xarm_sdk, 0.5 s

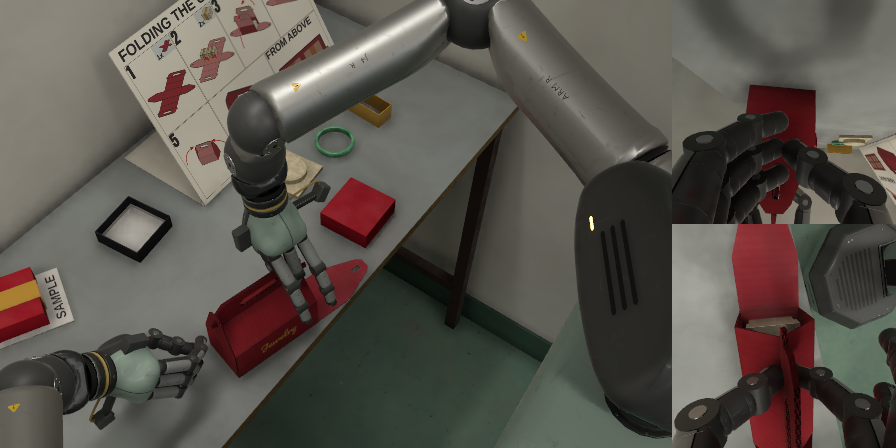R 532 -136 108, -16 5 -99, -95 26 17, 0, tips 0 -8 142, 23 78 145, 0 7 145, -23 79 145. L 581 24 76, -21 -77 -60, 96 -26 0, 0, tips 0 7 145, 23 -6 146, 0 -7 147, -23 -2 145. Base. Camera 101 373 1089, 34 -51 -79, -83 -55 0
right.set_servo_cartesian([531.7, -136.2, 108.2, 170.1, 0.4, -105.5])
right.set_gripper_position(0)
right.move_thumb(0.0, -7.6, 141.9)
right.move_index(23.0, 77.5, 145.2)
right.move_middle(0.0, 7.3, 144.6)
right.move_ring(-23.0, 78.8, 145.1)
left.set_servo_cartesian([580.5, 24.2, 76.2, -179.9, 52.8, 74.7])
left.set_gripper_position(0)
left.move_thumb(0.0, 7.4, 144.6)
left.move_index(23.0, -6.3, 145.8)
left.move_middle(0.0, -7.0, 147.4)
left.move_ring(-23.0, -1.8, 145.5)
base.move(0.0, 0.0, 0.0)

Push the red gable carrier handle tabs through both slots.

right.set_servo_cartesian([530.8, -136.2, 107.5, 170.0, 0.7, -105.4])
right.move_thumb(0.0, 12.4, 129.9)
right.move_index(23.0, 78.1, 145.2)
right.move_middle(0.0, -22.6, 126.6)
right.move_ring(-23.0, 78.5, 145.2)
left.set_servo_cartesian([586.1, 38.8, 76.3, -179.9, 52.8, 74.8])
left.move_thumb(0.0, 5.1, 143.5)
left.move_index(23.0, -7.1, 146.2)
left.move_middle(0.0, -3.9, 146.3)
left.move_ring(-23.0, -2.2, 145.7)
base.move(0.0, 0.1, 0.0)
